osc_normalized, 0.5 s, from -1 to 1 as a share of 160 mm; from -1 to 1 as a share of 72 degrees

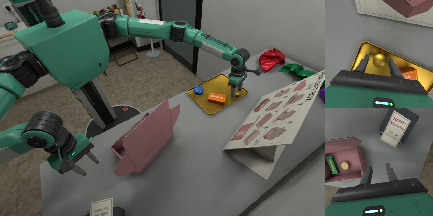R 585 -301 180, 18 0 -98, -2 -100 -1, 41. L 805 465 25, 21 -2 -98, -9 -100 0, 59. Base. Camera 933 -254 695, -46 44 -77, 77 63 -9

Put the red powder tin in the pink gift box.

[-0.003, 0.001, 0.002, 0.000, 0.000, 0.000, 0.26, -0.003, -0.002, -0.004, 0.000, 0.000, 0.000, 0.22, 0.000, 0.000, 0.000]
